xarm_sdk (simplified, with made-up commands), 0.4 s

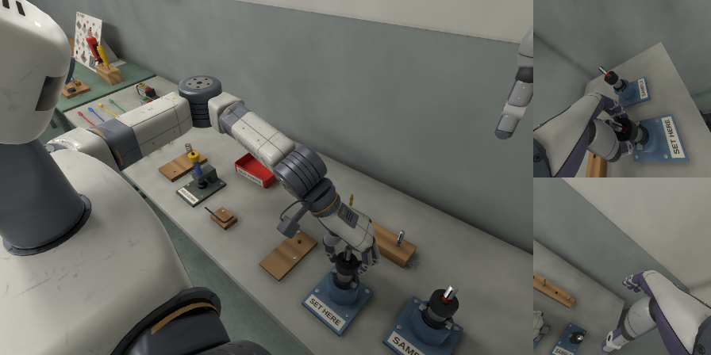R 488 -284 485, 0 0 -100, 100 0 0, 96, tips 15 -12 123, 21 106 124, 4 106 125, -13 107 122, -28 104 102. L 399 -151 134, 0 1 -100, -33 94 1, 35, tips 15 -21 124, 24 -71 126, 7 -71 125, -10 -43 56, -22 -41 51. Camera 78 -309 674, 49 57 -66, 70 -71 -8
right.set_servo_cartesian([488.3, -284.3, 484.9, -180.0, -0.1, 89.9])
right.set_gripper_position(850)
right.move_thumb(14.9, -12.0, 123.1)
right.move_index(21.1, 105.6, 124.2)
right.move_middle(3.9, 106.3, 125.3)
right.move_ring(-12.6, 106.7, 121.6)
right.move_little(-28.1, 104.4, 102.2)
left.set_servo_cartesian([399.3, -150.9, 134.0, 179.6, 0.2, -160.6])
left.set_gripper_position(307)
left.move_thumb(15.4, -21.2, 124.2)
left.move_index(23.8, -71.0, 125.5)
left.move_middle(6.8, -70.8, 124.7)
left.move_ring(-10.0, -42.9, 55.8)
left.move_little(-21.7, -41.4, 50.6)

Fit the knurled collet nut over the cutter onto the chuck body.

right.set_servo_cartesian([488.4, -283.9, 485.0, -180.0, 0.0, 89.9])
left.set_servo_cartesian([399.1, -150.1, 132.9, 180.0, 0.2, -198.8])
left.set_gripper_position(175)
left.move_thumb(17.0, -38.8, 120.3)
left.move_index(22.4, -60.6, 123.3)
left.move_middle(6.1, -63.3, 122.7)
left.move_ring(-9.9, -42.5, 55.8)
left.move_little(-21.3, -41.4, 50.5)
